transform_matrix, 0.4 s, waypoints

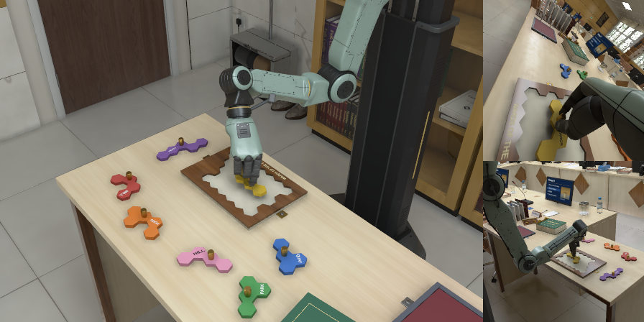R 552 34 51, 2 1 -100, 49 87 1, 1, tips 19 42 148, 22 72 150, 8 54 76, -14 51 67. Camera 1252 882 940, -49 -62 -60, -78 63 -1
matrix: -0.870 0.493 0.020 0.552 0.493 0.870 0.005 0.034 -0.015 0.014 -1.000 0.051; gripper: 0.001; thumb: 0.019 0.042 0.148; index: 0.022 0.072 0.150; middle: 0.008 0.054 0.076; ring: -0.014 0.051 0.067

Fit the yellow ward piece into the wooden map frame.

matrix: -0.866 0.500 0.019 0.552 0.500 0.866 0.005 0.033 -0.014 0.014 -1.000 0.040; gripper: 0.000; thumb: 0.021 0.055 0.145; index: 0.023 0.061 0.146
